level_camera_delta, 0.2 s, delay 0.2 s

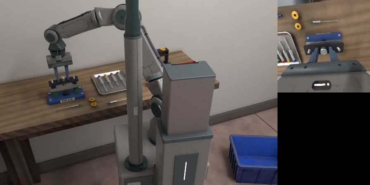R -376 692 1172, 0 100 0, -93 0 -36, 35. Base. Camera 808, -1 56 83, 100 1 0

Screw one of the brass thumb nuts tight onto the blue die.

R500487501500500500509
